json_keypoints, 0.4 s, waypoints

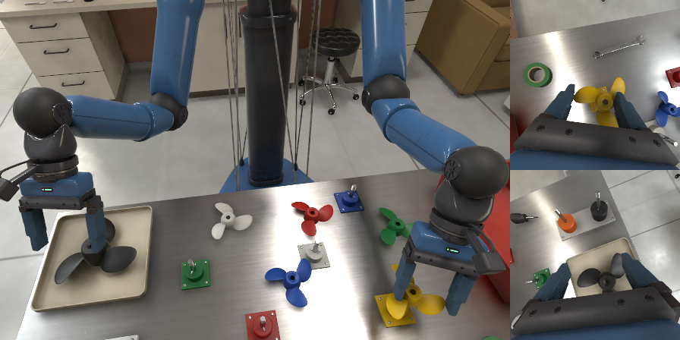R 576 -467 143, 51 -10 -86, -19 -98 0, 94. L 740 121 97, 45 -21 -87, -42 -91 0, 72. Camera 883 -177 631, -65 8 -75, 14 99 -1
{"right": {"points": [515.2, -455.4, 245.4, 586.9, -410.9, 142.8, 565.5, -522.9, 142.6]}, "left": {"points": [685.3, 146.6, 200.4, 720.7, 79.7, 96.6, 759.1, 163.0, 96.4]}}

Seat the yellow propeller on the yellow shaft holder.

{"right": {"points": [515.1, -455.6, 245.4, 586.8, -411.2, 142.7, 565.4, -523.1, 142.6]}, "left": {"points": [684.9, 144.8, 191.4, 721.9, 81.4, 87.6, 757.0, 157.7, 87.5]}}
